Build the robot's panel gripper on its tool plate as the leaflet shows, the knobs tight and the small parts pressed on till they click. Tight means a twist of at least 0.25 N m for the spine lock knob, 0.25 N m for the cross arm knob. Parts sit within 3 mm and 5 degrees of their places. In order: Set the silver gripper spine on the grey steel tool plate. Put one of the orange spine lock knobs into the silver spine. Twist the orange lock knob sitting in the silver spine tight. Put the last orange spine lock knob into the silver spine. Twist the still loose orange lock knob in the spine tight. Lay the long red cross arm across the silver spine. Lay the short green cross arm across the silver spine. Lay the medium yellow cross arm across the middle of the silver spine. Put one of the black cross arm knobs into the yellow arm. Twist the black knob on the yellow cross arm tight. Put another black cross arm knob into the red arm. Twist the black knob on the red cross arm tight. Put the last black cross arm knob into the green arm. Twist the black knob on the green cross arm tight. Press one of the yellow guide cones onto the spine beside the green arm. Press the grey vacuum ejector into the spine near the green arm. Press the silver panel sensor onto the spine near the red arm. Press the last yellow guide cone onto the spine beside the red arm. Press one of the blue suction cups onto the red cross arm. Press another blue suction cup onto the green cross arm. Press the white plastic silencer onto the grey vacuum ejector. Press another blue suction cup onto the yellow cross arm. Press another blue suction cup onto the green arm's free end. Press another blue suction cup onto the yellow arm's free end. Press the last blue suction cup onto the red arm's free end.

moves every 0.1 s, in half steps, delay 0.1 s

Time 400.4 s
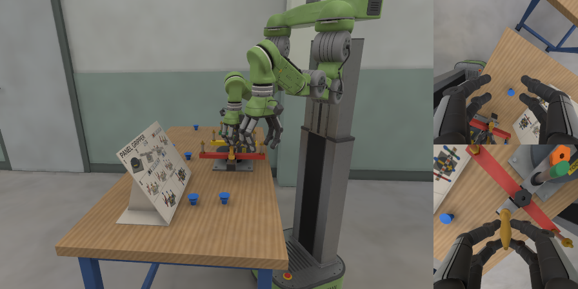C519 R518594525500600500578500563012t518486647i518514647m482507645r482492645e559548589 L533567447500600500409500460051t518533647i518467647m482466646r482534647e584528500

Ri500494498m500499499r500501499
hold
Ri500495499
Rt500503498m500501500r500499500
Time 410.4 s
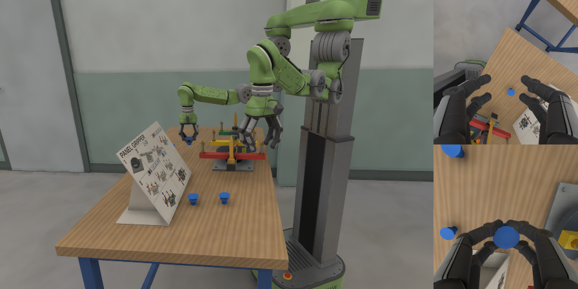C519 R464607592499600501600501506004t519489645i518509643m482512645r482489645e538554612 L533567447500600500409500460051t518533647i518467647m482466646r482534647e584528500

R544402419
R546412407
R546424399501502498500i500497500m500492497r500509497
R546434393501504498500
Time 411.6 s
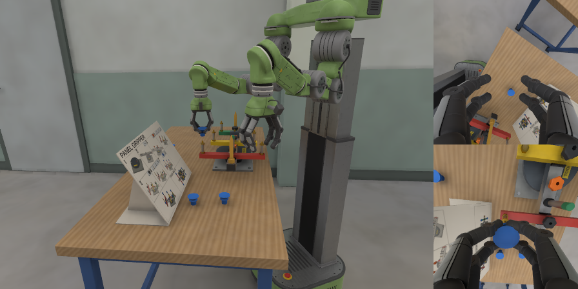C519 R484585546501600501600499502005t519488645i518509643m482512645r482489645e542541592 L533567447500600500409500460051t518533647i518467647m482466646r482534647e584529500

R501510503
hold
R501498503499500502500
hold
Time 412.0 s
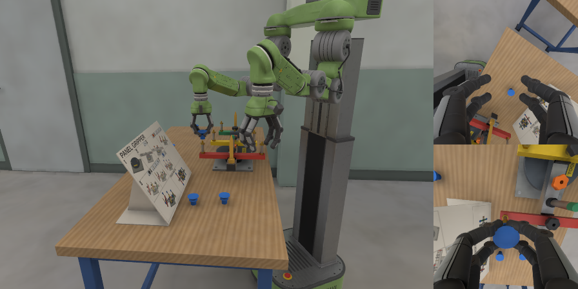C519 R484587546500600500600500502005t519488645i518509643m482512645r482489645e542542593 L533567447500600500409500460051t518533647i518467647m482466646r482534647e584529500

hold
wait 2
R503498505
hold
hold
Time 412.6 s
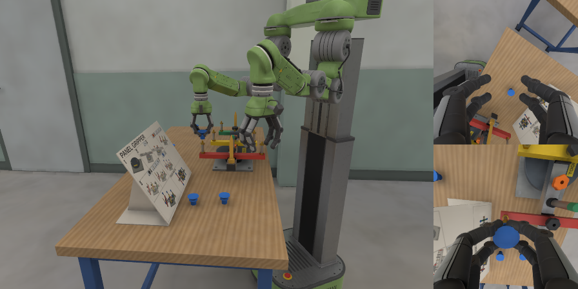C519 R484587546500600500600500502005t519488645i518509643m482512645r482489645e542542593 L533567447500600500409500460051t518533647i518467647m482466646r482534647e584529500

hold
R501502504
R501506503
R501510503498500499500
R501512503
R501512504
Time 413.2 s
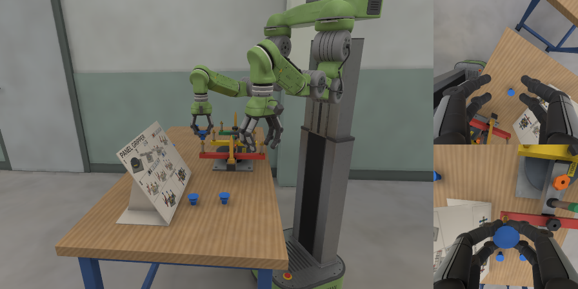C519 R484588546500600500600500502005t519488645i518509643m482512645r482489645e542543593 L533567447500600500409500460051t518533647i518467647m482466646r482534647e584529500

R501510503
R501510503
R503512503
R503514505i501498501m501492497r501510496
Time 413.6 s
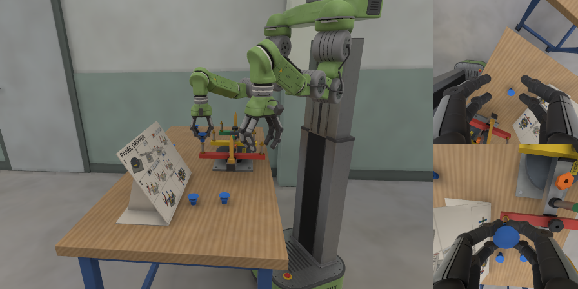C519 R483590546500600500600500502005t519488645i518509643m482512645r482489645e542544593 L533567447500600500409500460051t518533647i518467647m482466646r482534647e584529500

R503512505
R503512505
R503514503
R503514503
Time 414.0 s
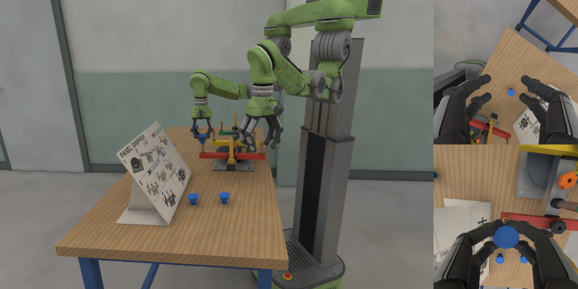C519 R483592546500600499600500502005t519488645i518509644m482511644r482489645e543545593 L533567447500600500409500460051t518533647i518467647m482466646r482534647e584529500

hold
hold
R503506505t499503499i500499501m501496499r501505498
R503500505t500499500i500499500m500499500r500500501
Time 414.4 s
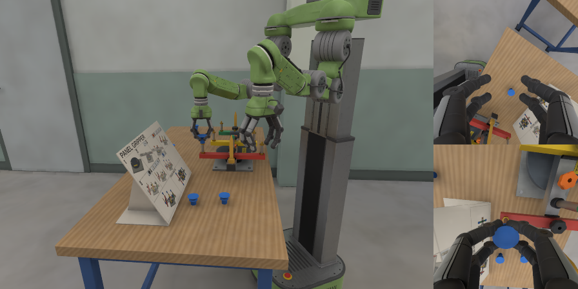C519 R483592546500600499600500502005t519488645i518509644m482511644r482488645e542545593 L533567447500600500409500460051t518533647i518467647m482466646r482534647e584529500

R501498503i500501500m500501500r500499500
Rt500499500i500502500m500502500r500498500
R503498503t500498500i500503500m500503500r500498500
R503496503t500497500i500503500m500504501r500497500
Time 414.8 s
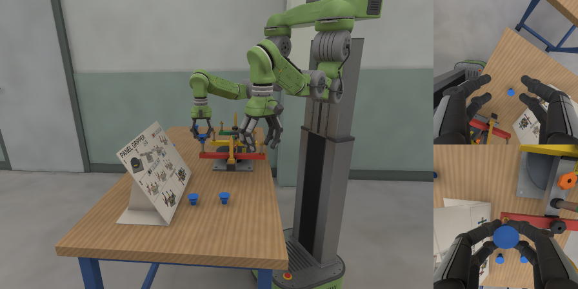C519 R483592546500600499600500502009t519485646i518510644m482512644r482486645e543545593 L533567447500600500409500460051t518533647i518467647m482466646r482534647e584529500

R501494503t500490500i500513502m500512502r500489501
R501490503t499482500i500521502m500521503r500481501
R501480503t499486501i500524502m500518502r500482501
R503470505t499493500i500513501m500510501r500490500
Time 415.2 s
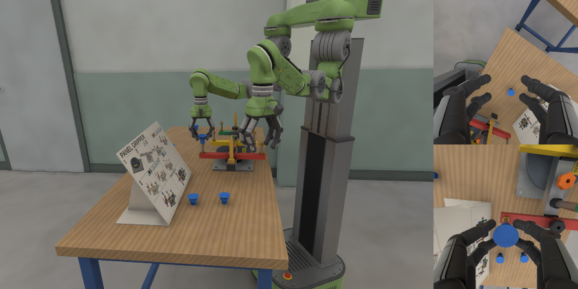C519 R483590546500600500600500502042t518470646i518528646m482529646r482471646e542544593 L533567447500600500409500460051t518533647i518467647m482466646r482534647e584529500

R499458510t500499500i500503500m500502500r500498500
R497452518t500497500i500501500m500502500r500498500
R489464541
R481482567i500501500
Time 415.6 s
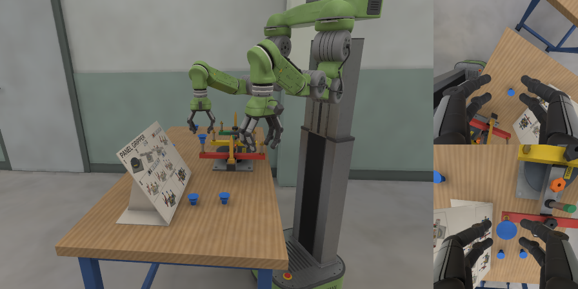C519 R483582548500600499600500502050t518468646i518533646m482532647r482468646e542540594 L533567447500600500409500460051t518533647i518467647m482466646r482534647e584529500

R472506596
R467526613m500501500
R464540621
R465546619
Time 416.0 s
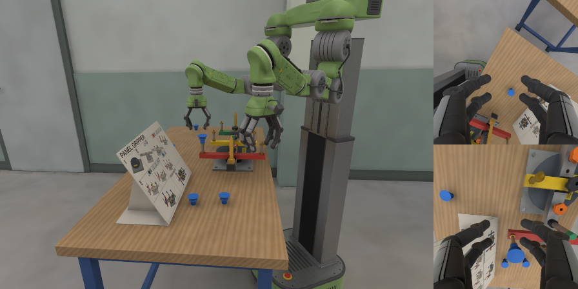C519 R477585568500600499600500502052t518466646i518534646m482533646r482466646e543541602 L533567447500600500409500460051t518533647i518467647m482466646r482534647e584529500

R466552615502502501500
R467556613502506501500
R467558611502512501500
R470558610502518501500
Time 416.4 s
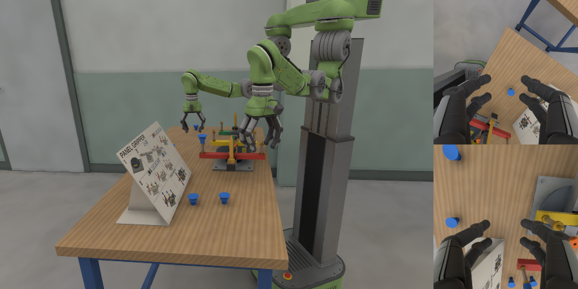C519 R469596591501600499600499499052t518466646i518534646m482534646r482466646e542547611 L533567447500600500409500460051t518533647i518467647m482466646r482534647e584529500

R477550602501524503500
R480540590501526503500
R486528565501520503500
R491516541501512503500
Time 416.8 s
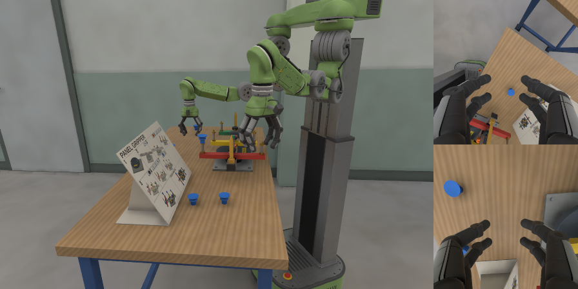C519 R464607612501600499598499482052t518466646i518534646m482534646r482466646e540552619 L533567447500600500409500460051t518533647i518467647m482466646r482534647e584529500

R497506518
R500502506500502500500
hold
hold
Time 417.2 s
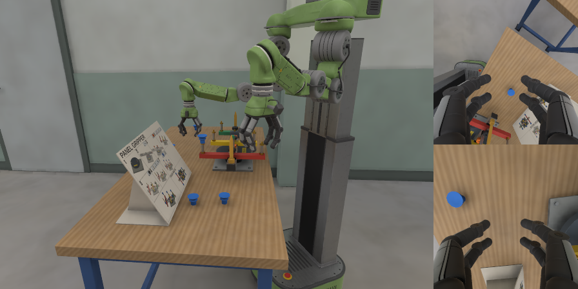C519 R463608614500600499598500480052t518466646i518534646m482534646r482466646e540553620 L533567447500600500409500460051t518533647i518467647m482466646r482534647e584529500

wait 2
R503498499
hold
R503498499
hold
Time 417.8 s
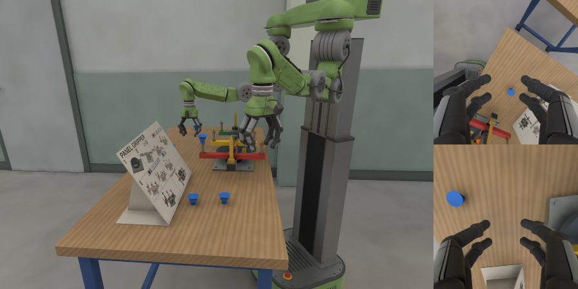C519 R463607614500600500598500480052t518466646i518534646m482534646r482466646e540553620 L533567447500600500409500460051t518533647i518467647m482466646r482534647e584529500

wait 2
B503501500
B510505500
B521510500
B531515500
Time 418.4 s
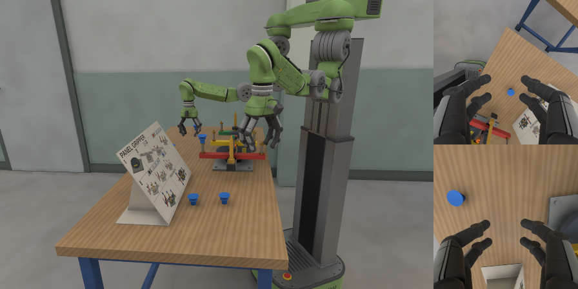C519 R463607613500600499598500480052t518466646i518534646m482534646r482466646e538553618 L532566447500600500409500460051t518533647i518467647m482466646r482534647e583529498

B540519499
B547522499
B551524499
B551524500
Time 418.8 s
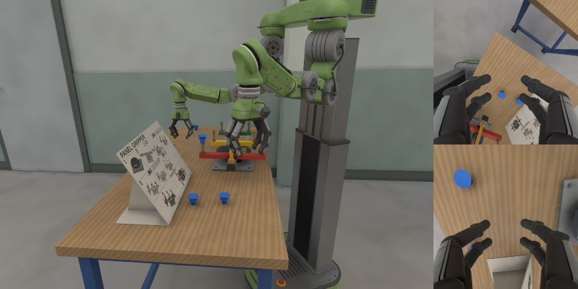C519 R448607599500600499598500479052t518466646i518534646m482534646r482466646e522553602 L517567432500600500408500460051t518533647i518467647m482466646r482534647e566529482

B548523499
B543521499
B535517499
B526513500
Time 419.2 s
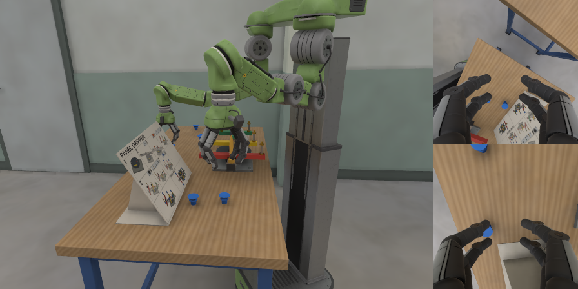C519 R434608585501600500598499479052t518466646i518534646m482534646r482466646e512553591 L503567418500600500408500460051t518533647i518467647m482466646r482534647e555529471

B515507500
hold
hold
hold
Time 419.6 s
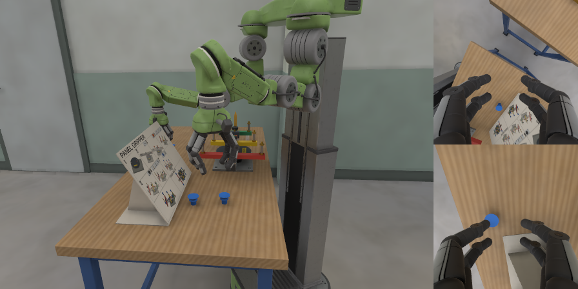C519 R429607580500600500598500479052t518466646i518534646m482534646r482466646e506553586 L498567412500600501408500460051t518533647i518467647m482466646r482534647e550529466

hold
hold
hold
hold
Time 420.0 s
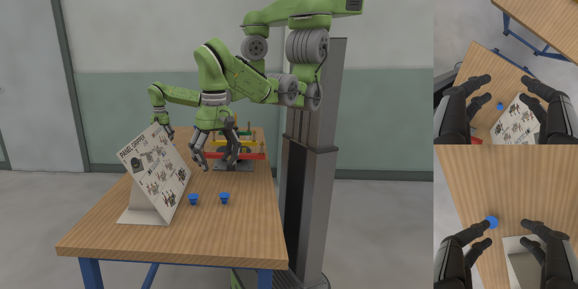C519 R429607581500600499598500479052t518466646i518534646m482534646r482466646e506553586 L499566414500600500408500460051t518533647i518467647m482466646r482534647e549529465

hold
hold
hold
R496506501500496500500
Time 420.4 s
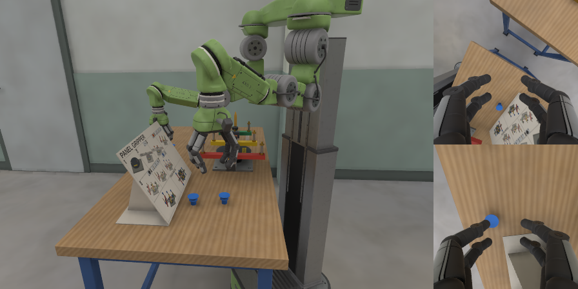C519 R429607580500600500598500479052t518466646i518534646m482534646r482466646e506553585 L498567413500600500408500460051t518533647i518467647m482466646r482534647e549529465

R485518500500488500500
R470538497500478500500
R458556495499472502500
R456570494499470502500
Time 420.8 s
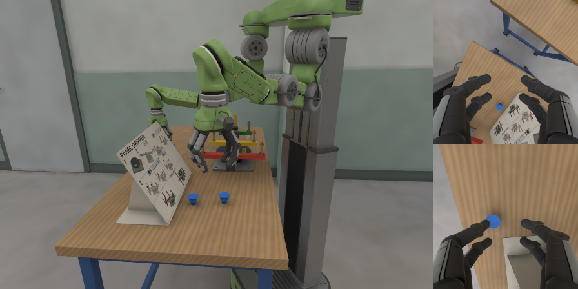C519 R426611580501600500599499487052t518466646i518534646m482534646r482466646e502553585 L498567413500600500408500460051t518533647i518467647m482466646r482534647e549529465

R461574496499474502500
R477570499499484502500
R493560502
R501542503
